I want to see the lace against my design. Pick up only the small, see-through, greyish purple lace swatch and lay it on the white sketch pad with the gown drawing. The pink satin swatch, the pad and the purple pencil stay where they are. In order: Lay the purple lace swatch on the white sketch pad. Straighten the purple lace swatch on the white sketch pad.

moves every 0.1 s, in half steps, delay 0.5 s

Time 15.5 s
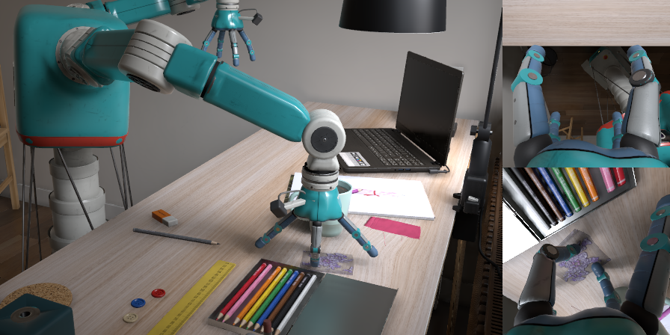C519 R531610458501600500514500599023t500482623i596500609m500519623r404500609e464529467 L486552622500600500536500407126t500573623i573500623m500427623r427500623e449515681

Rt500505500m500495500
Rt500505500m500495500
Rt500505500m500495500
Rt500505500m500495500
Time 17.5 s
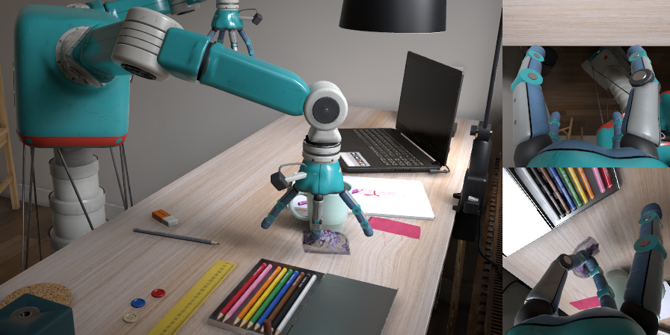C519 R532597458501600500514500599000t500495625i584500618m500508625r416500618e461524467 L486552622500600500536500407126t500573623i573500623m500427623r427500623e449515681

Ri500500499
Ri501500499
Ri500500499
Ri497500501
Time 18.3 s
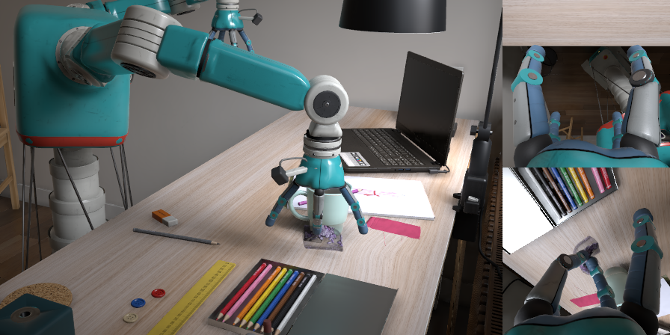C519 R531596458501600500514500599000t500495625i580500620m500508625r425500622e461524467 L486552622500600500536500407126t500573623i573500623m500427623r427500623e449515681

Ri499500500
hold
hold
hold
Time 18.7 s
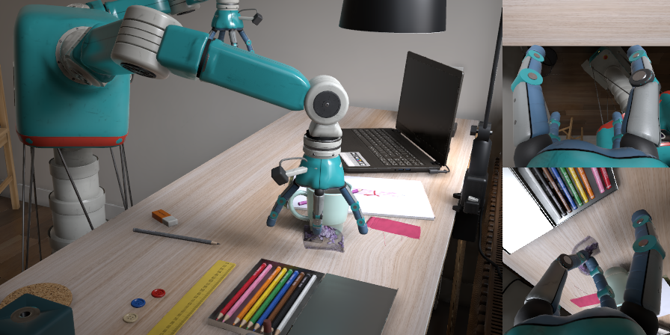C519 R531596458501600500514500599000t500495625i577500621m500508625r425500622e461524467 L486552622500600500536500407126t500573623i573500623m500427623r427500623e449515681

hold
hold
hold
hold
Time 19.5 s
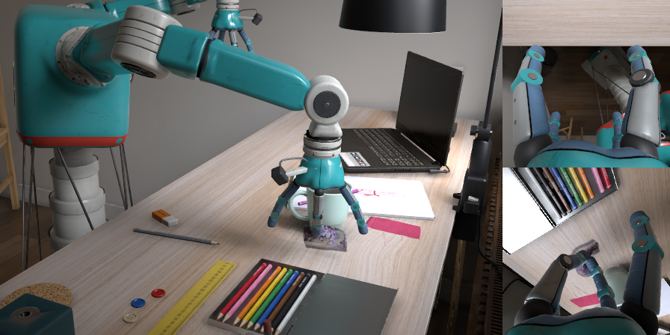C519 R531596458501600500514500599000t500495625i575500622m500508625r425500622e461524467 L486552622500600500536500407126t500573623i573500623m500427623r427500623e449515681

hold
hold
hold
hold
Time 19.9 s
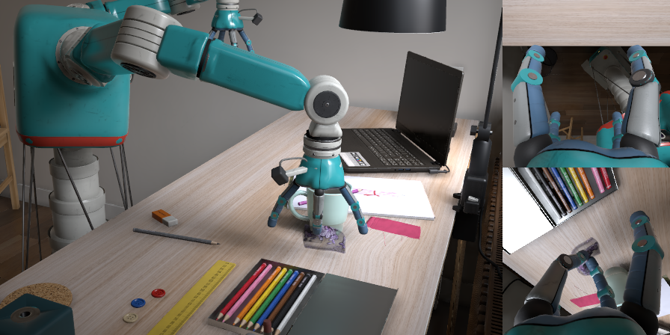C519 R531596458501600500514500599000t500495625i575500622m500508625r425500622e461524467 L486552622500600500536500407126t500573623i573500623m500427623r427500623e449515681

hold
hold
hold
hold
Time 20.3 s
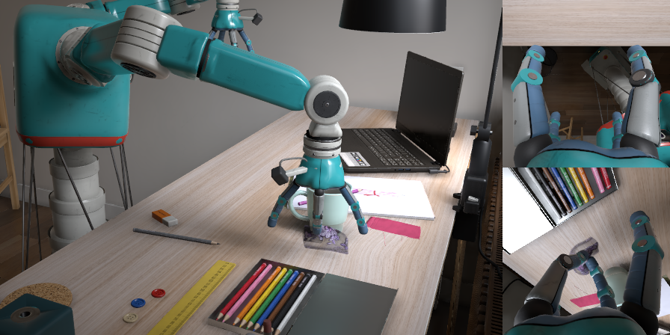C519 R531596458501600500514500599000t500495625i575500622m500508625r425500622e461524467 L486552622500600500536500407126t500573623i573500623m500427623r427500623e449515681

hold
hold
hold
hold
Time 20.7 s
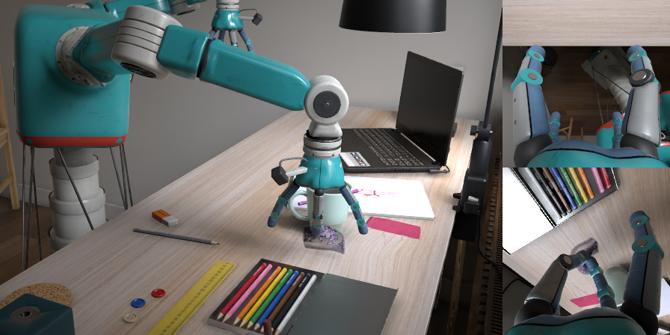C519 R531596458501600500514500599000t500495625i575500622m500508625r425500622e461524467 L486552622500600500536500407126t500573623i573500623m500427623r427500623e449515681

hold
hold
hold
hold
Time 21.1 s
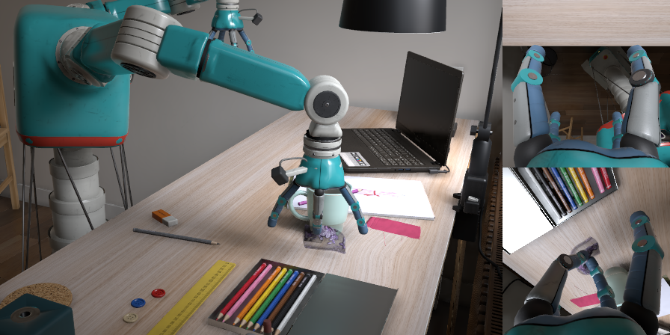C519 R531596458501600500514500599000t500495625i575500622m500508625r425500622e461524467 L486552622500600500536500407126t500573623i573500623m500427623r427500623e449515681

hold
hold
hold
hold
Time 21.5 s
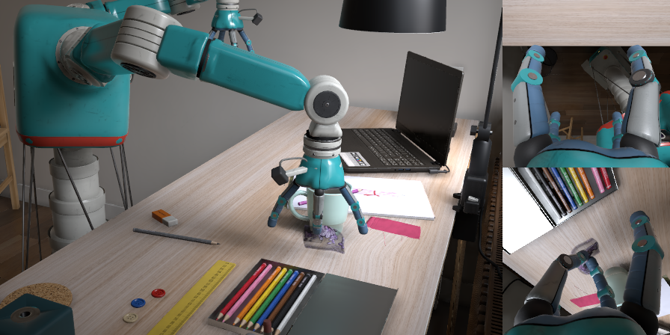C519 R531596458501600500514500599000t500495625i575500622m500508625r425500622e461524467 L486552622500600500536500407126t500573623i573500623m500427623r427500623e449515681

hold
hold
hold
hold
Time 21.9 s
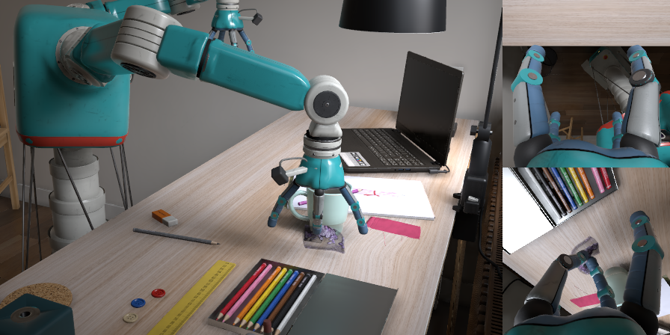C519 R531596458501600500514500599000t500495625i575500622m500508625r425500622e461524467 L486552622500600500536500407126t500573623i573500623m500427623r427500623e449515681

hold
hold
hold
hold
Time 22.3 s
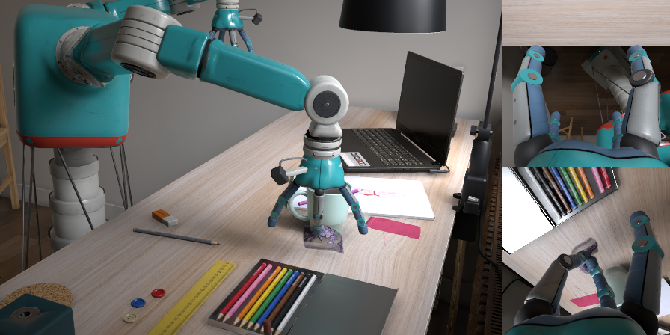C519 R531596458501600500514500599000t500495625i575500622m500508625r425500622e461524467 L486552622500600500536500407126t500573623i573500623m500427623r427500623e449515681

hold
hold
hold
hold
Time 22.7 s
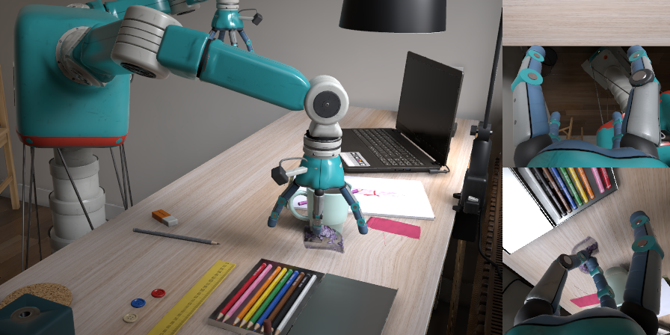C519 R531596458501600500514500599000t500495625i575500622m500508625r425500622e461524467 L486552622500600500536500407126t500573623i573500623m500427623r427500623e449515681

hold
hold
hold
hold
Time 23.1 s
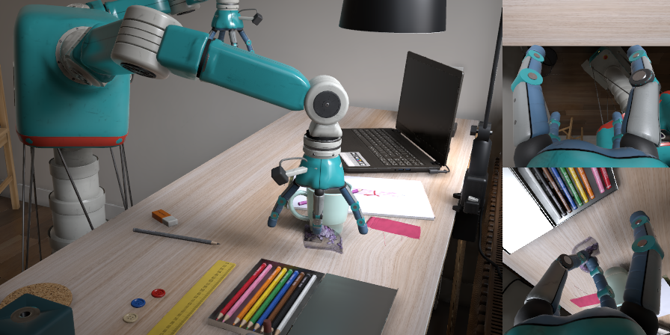C519 R531596458501600500514500599000t500495624i575500622m500508626r425500622e461524467 L486552622500600500536500407126t500573623i573500623m500427623r427500623e449515681

hold
hold
hold
hold
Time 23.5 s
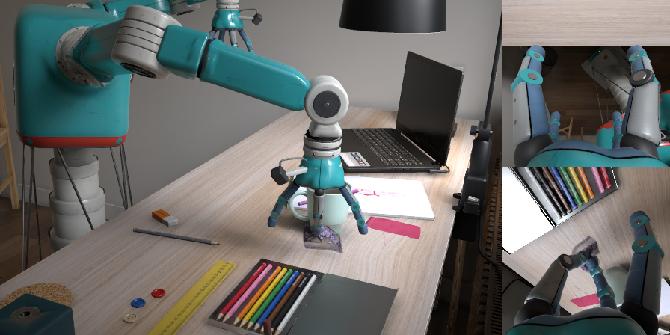C519 R531596458501600500514500599000t500495624i575500622m500508626r425500622e461524467 L486552622500600500536500407126t500573623i573500623m500427623r427500623e449515681

hold
hold
hold
hold
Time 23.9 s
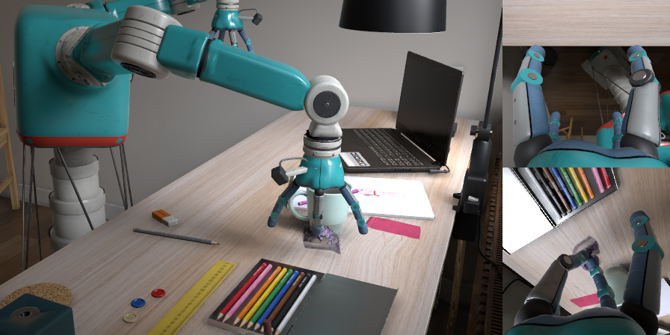C519 R531596458501600500514500599000t500495624i575500622m500508626r425500622e461524467 L486552622500600500536500407126t500573623i573500623m500427623r427500623e449515681

hold
hold
hold
hold
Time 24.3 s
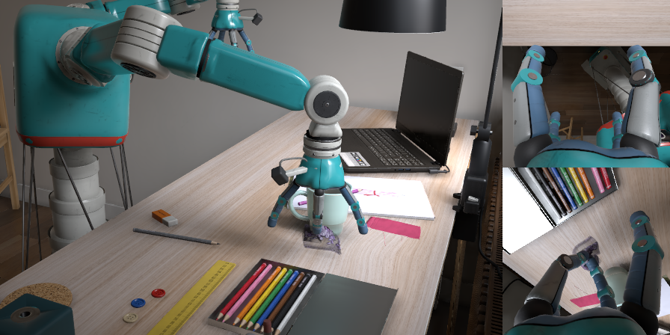C519 R531596458501600500514500599000t500496624i575500622m500508626r425500622e461524467 L486552622500600500536500407126t500573623i573500623m500427623r427500623e449515681

hold
hold
hold
hold
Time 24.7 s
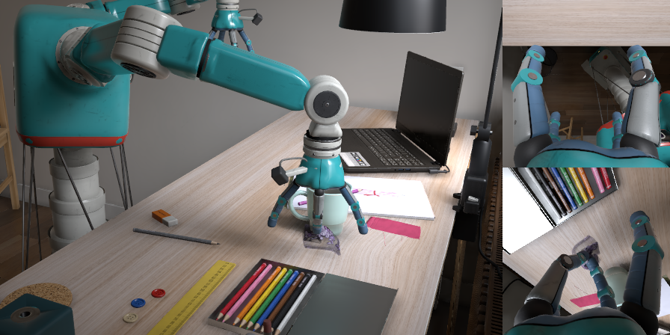C519 R531596458501600500514500599000t500496624i575500622m500509626r425500622e461524467 L486552622500600500536500407126t500573623i573500623m500427623r427500623e449515681

hold
hold
hold
hold
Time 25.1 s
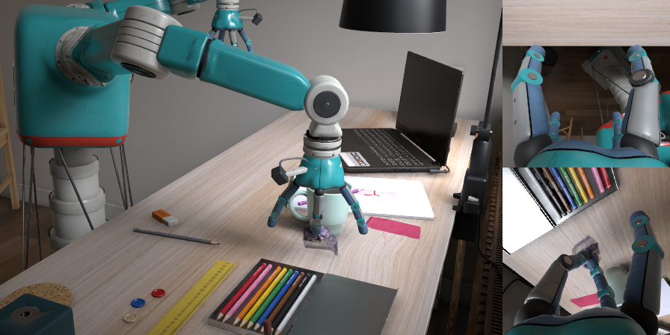C519 R531596458501600500514500599000t500496624i575500622m500509626r425500622e461524467 L486552622500600500536500407126t500573623i573500623m500427623r427500623e449515681

hold
hold
hold
hold
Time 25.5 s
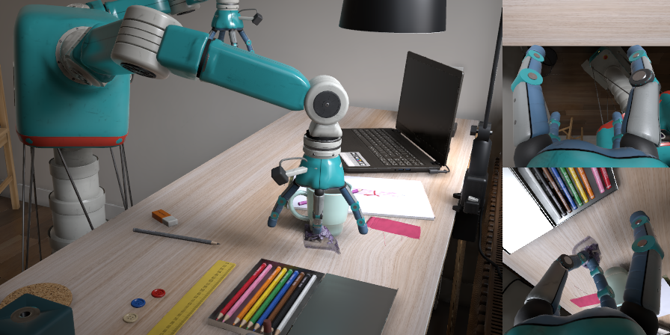C519 R531596458501600500514500599000t500496624i575500622m500509626r425500622e461524467 L486552622500600500536500407126t500573623i573500623m500427623r427500623e449515681

hold
hold
hold
hold
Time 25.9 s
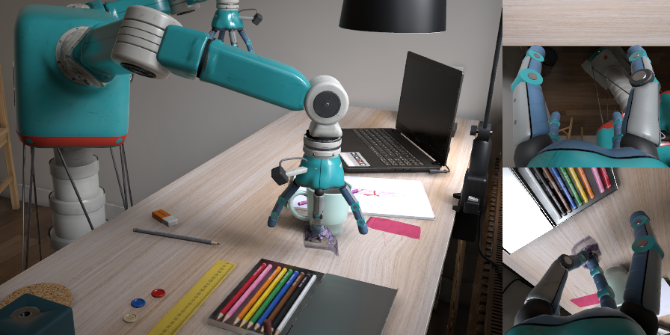C519 R531596458501600500514500599000t500496624i575500622m500509626r425500622e461524467 L486552622500600500536500407126t500573623i573500623m500427623r427500623e449515681

hold
hold
hold
hold
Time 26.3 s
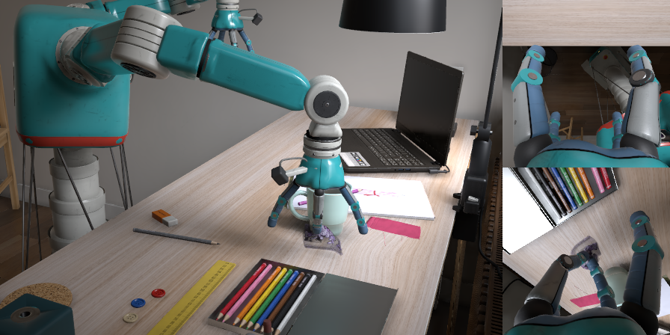C519 R531596458501600500514500599000t500496624i575500622m500509626r425500622e461524467 L486552622500600500536500407126t500573623i573500623m500427623r427500623e449515681

hold
hold
hold
hold
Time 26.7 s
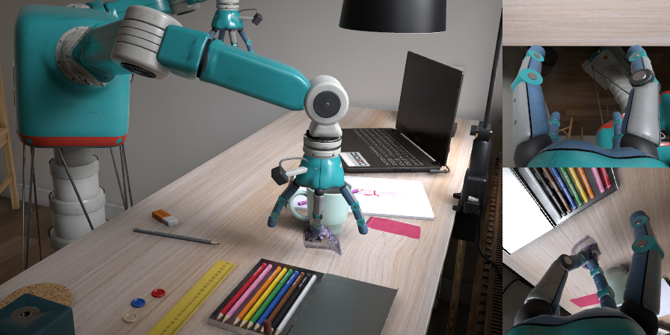C519 R531596458501600500514500599000t500496624i575500622m500509626r425500622e461524467 L486552622500600500536500407126t500573623i573500623m500427623r427500623e449515681

hold
hold
hold
hold
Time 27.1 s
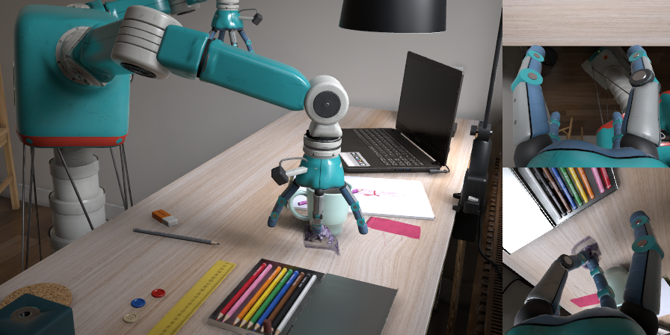C519 R531596458501600500514500599000t500496624i575500622m500509626r425500622e461524467 L486552622500600500536500407126t500573623i573500623m500427623r427500623e449515681

hold
hold
hold
hold
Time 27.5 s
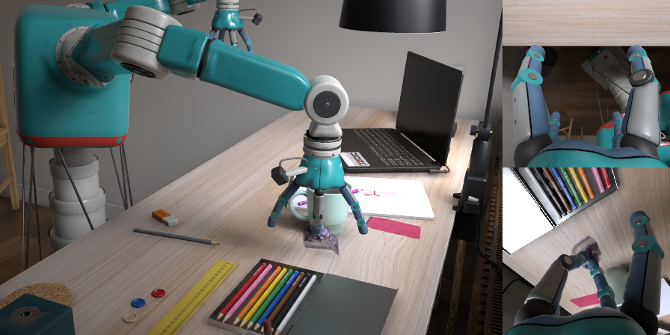C519 R531596458501600500514500599000t500496624i575500622m500509626r425500622e461524467 L486552622500600500536500407126t500573623i573500623m500427623r427500623e449515681

hold
hold
R518484500499498498500
R541470502500492496500
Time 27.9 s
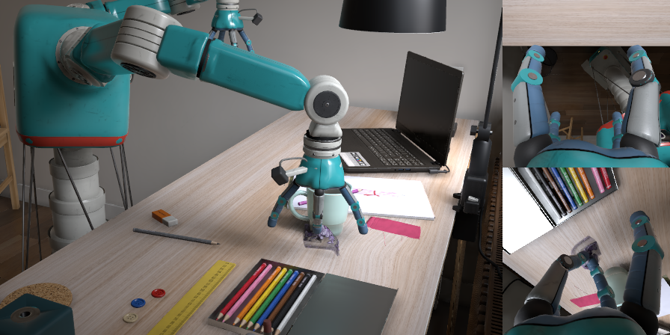C519 R531596458501600500514500599000t500496624i575500622m500509626r425500622e461524467 L486552622500600500536500407126t500573623i573500623m500427623r427500623e449515681

R563460511499488494500
R576454518499486494500
R580450532498484492500
R575452543498484492500
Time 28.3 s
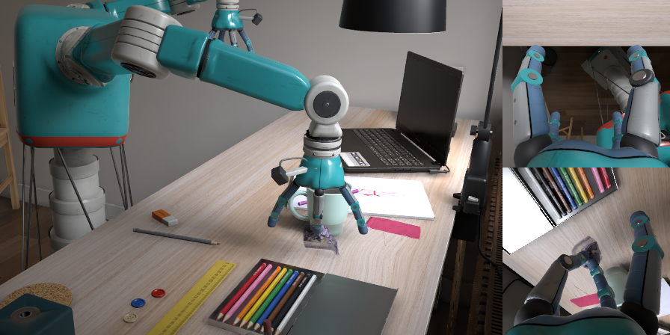C519 R532596458501600500514500599000t500496624i575500622m500509626r425500622e462524467 L486552622500600500536500407126t500573623i573500623m500427623r427500623e449515681

R568456556496486493500
R562462567496486491500
R556472577497484490500
R547480582498484492500
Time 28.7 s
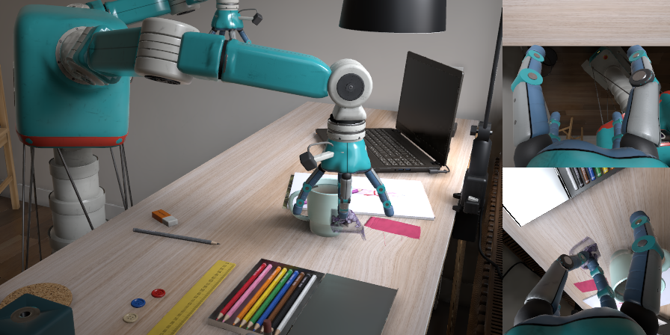C519 R546587461505600500505499600000t500496624i575500622m500509626r425500622e474529474 L486552622500600500536500407126t500573623i573500623m500427623r427500623e449515681

R539490588498486496500
R534498592497486499500
R528510593497484499500
R521520592497484499500
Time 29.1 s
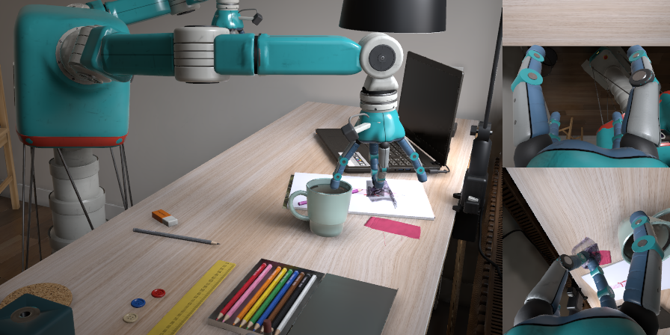C519 R560580473510599499494501600000t500496624i575500622m500509626r425500622e482530483 L486552622500600500536500407126t500573623i573500623m500427623r427500623e449515681

R517534590497486499500
R515544584500486500500
R508552570500486500500
R505554555498486501500
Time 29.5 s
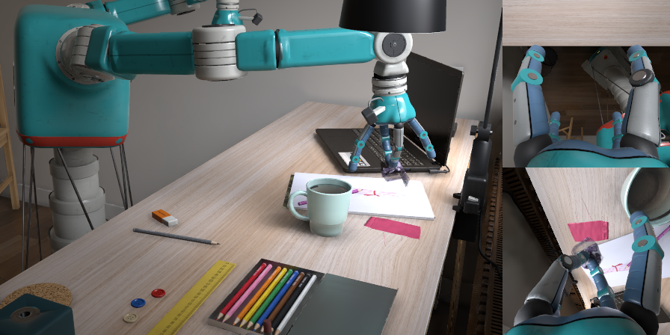C519 R569578492513599499483503598000t500496624i575500622m500509626r425500622e489530492 L486552622500600500536500407126t500573623i573500623m500427623r427500623e449515681

R502548539498490501500
R500542527500492500500
R489536510500496504500
R478532495501498511500
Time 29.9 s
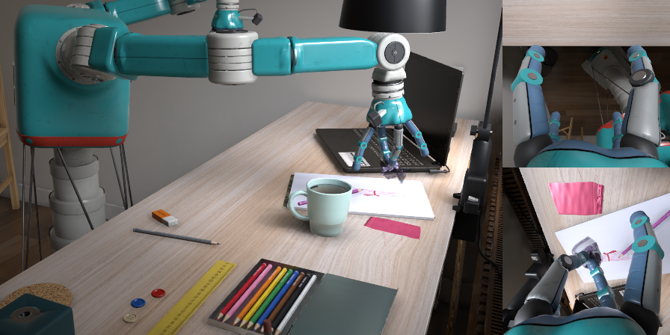C519 R573587514514599499470505595000t500496624i575500622m500509626r425500622e495535502 L486552622500600500536500407126t500573623i573500623m500427623r427500623e449515681

R478526491502500513500
R483526493502500513500
R488522495502500513500
R492518497501500511500
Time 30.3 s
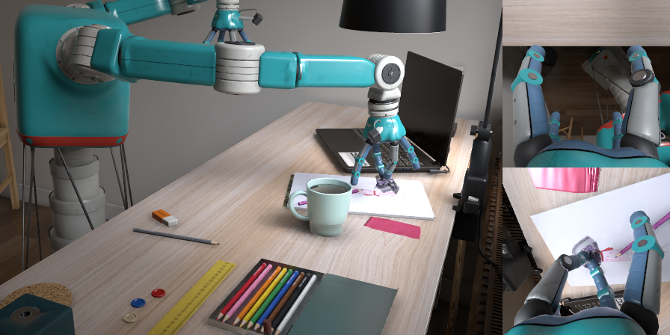C519 R573598522513599499463505593000t500496624i575500622m500509626r425500622e496540505 L486552622500600500536500407126t500573623i573500623m500427623r427500623e449515681

R496512497
R497508499
hold
hold
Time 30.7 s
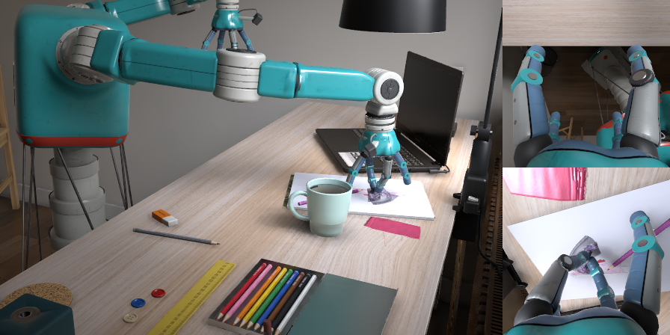C519 R569605520503600500463501593000t500496624i575500622m500509626r425500622e497544508 L486552622500600500536500407126t500573623i573500623m500427623r427500623e449515681

hold
hold
hold
hold
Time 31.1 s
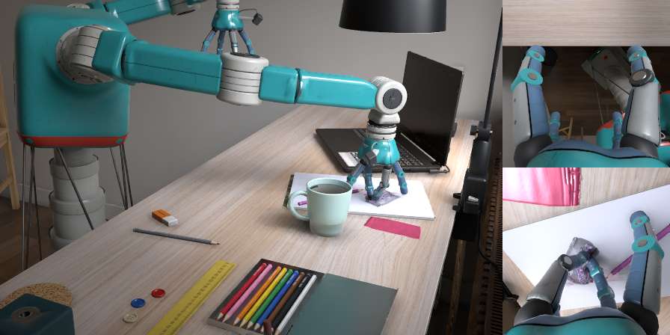C519 R569608520499600500463500593000t500496624i575500622m500509626r425500622e497545510 L486552622500600500536500407126t500573623i573500623m500427623r427500623e449515681

hold
hold
hold
hold
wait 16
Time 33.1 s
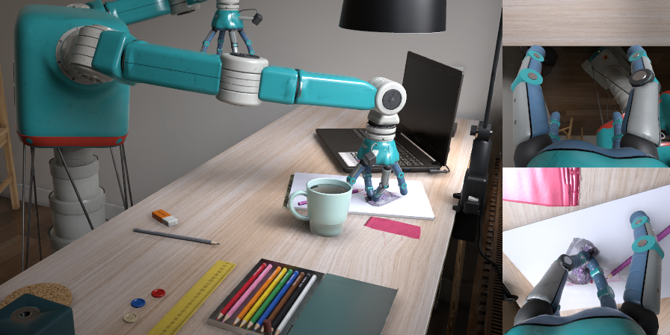C519 R569608520500600500463500593000t500496624i575500622m500509626r425500622e497545510 L486552622500600500536500407126t500573623i573500623m500427623r427500623e449515681

R498498501
R498500501
R497502499
R497496499
hold
R500498500
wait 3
R499500498
R499502498m500483491r500500499
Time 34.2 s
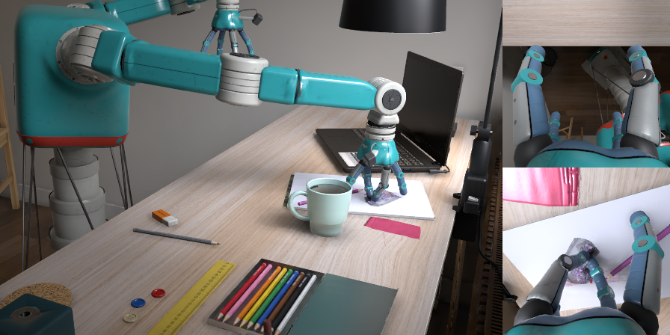C519 R568608520499600500463500593000t500496624i575500622m500509626r425500622e497545510 L486552622500600500536500407126t500573623i573500623m500427623r427500623e449515681

Rt500502498i505500498m500491494r494500497
Rt500487500i512500494m500507497r488500494
Rt500478499i518500489m500517497r484500491
Ri515500490m500520499r488500492
Rt500482499i510500492
R498498501t500492500i504500496m500507500
Rt500498500i503500497r497500497
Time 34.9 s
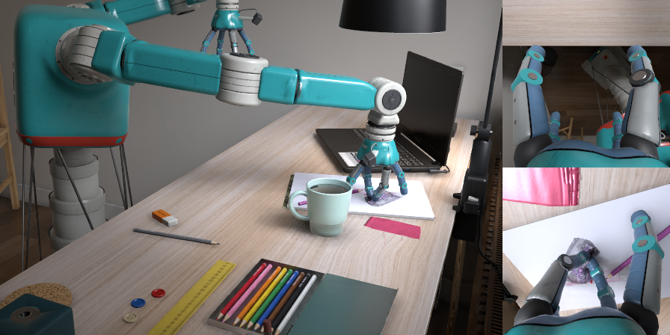C519 R569608520500600500463500593001t500494623i581500620m500508624r419500619e497545510 L486552622500600500536500407126t500573623i573500623m500427623r427500623e449515681

R498494501r497500497
R497484499i502500498r497500497
R497470499t500496500m500506500r498500498
R496452500t500491500m500510500r496500496
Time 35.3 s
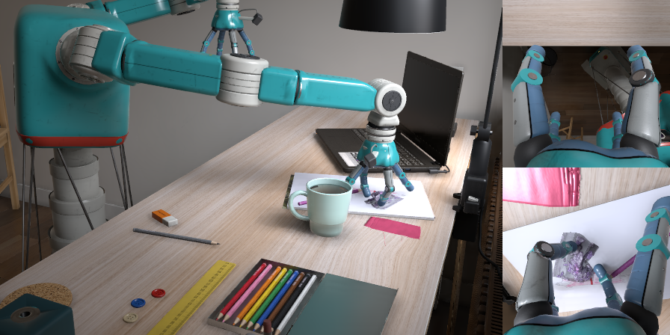C519 R569609520500600500463500593042t500471623i594500610m500527623r408500612e497545510 L486552622500600500536500407126t500573623i573500623m500427623r427500623e449515681

R491436500i502500498
R482424500
R474420502i502500498
R470430503i502500498
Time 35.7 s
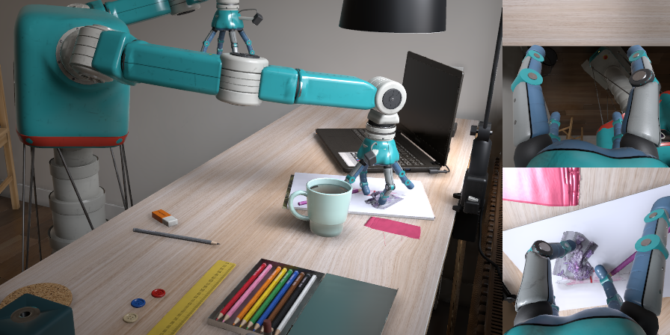C519 R568606520499600500463500593043t500471623i593500611m500528623r408500612e497544509 L486552622500600500536500407126t500573623i573500623m500427623r427500623e449515681

R470442503
R475460503i504500496
R480474501
R489486501
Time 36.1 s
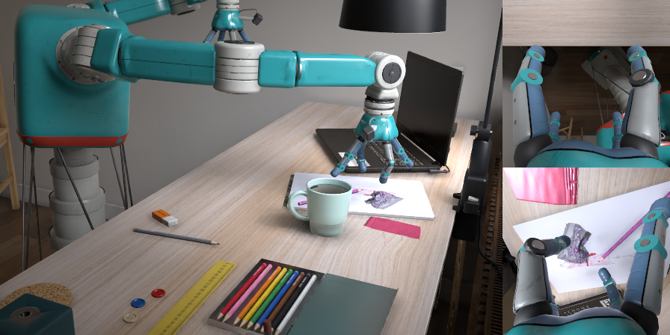C519 R566593520500600500463500593059t500463623i592500612m500536623r408500612e496538504 L486552622500600500536500407126t500573623i573500623m500427623r427500623e449515681

hold
R498496501
hold
R499498498t500504500m500496500
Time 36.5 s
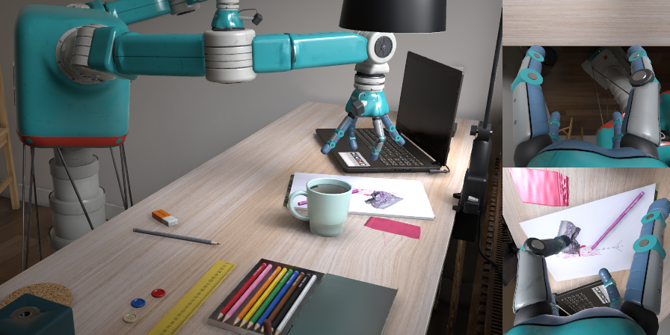C519 R561582521500600500463500593060t500463623i592500613m500537623r408500612e492532497 L486552622500600500536500407126t500573623i573500623m500427623r427500623e449515681

R505508497502496499500t500511500m500489500
R514520497501490497500t500511500m500488500
R522532496503484496500t500512500m500489500
R527542491503480496500t500512500m500488500
R530546492502478495500t500512500m500488500
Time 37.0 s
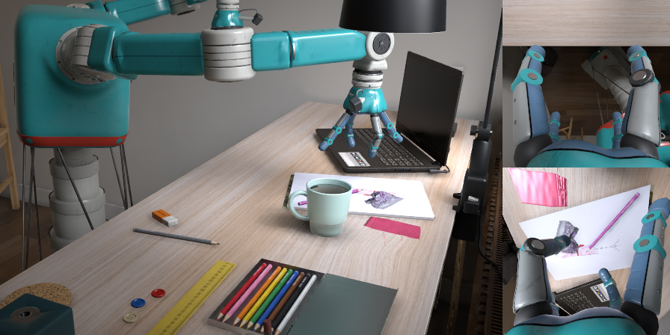C519 R560581521500600500463500593059t500464623i592500612m500536623r408500612e491531496 L486552622500600500536500407126t500573623i573500623m500427623r427500623e449515681

R528546493501478493500t500501499m500497499
R522542494502482495500t500505498i503500498m500492497r498500498
R517534494503484496500t500501500i504500496m500499500r496500497
R514526497503486496500t500505499i503500497m500495498r497500497
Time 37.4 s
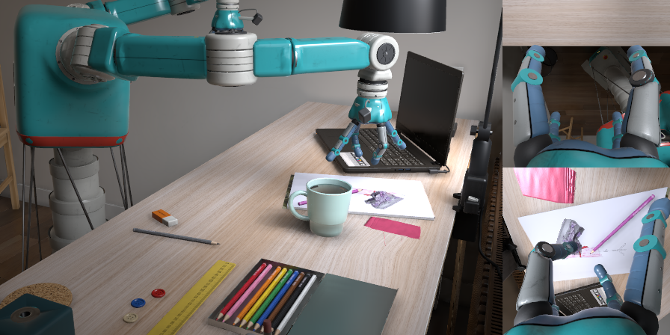C519 R565588520501600502453499588031t500479623i592500612m500523623r408500612e494535500 L486552622500600500536500407126t500573623i573500623m500427623r427500623e449515681

R510522497502490495500t500506498i498500501m500492497r500500499
R507516496501494497500t500501501i502500498m500499501r497500497
R505508497501496497500t500499501i502500499m500501501
R503502501t500502499i499500501m500497499r497500497
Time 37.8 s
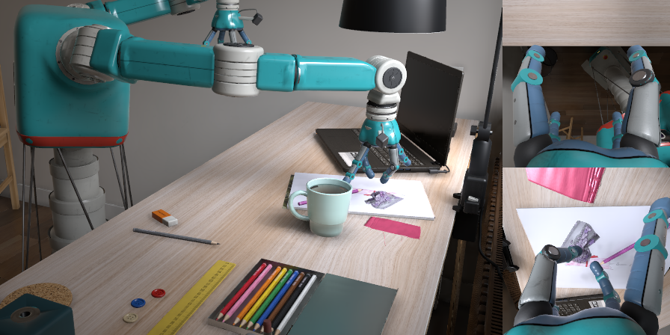C519 R570598519505600504440499580016t500485622i594500611m500515622r408500612e496540505 L486552622500600500536500407126t500573623i573500623m500427623r427500623e449515681

R499498498500498500500t500500501i501500499m500501500r495500496
Rt500503499i498500502m500496499r497500497
Rt500504498i495500504m500494498r501500500
Rt500499500i501500499m500502501r497500497
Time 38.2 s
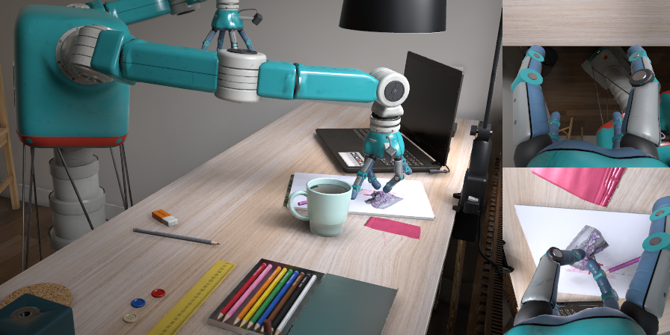C519 R572603519507600506436500577011t500488622i595500609m500512622r409500613e497543507 L486552622500600500536500407126t500573623i573500623m500427623r427500623e449515681

R496500502t500496502m500504503
R495504504
R495508503
R497508499
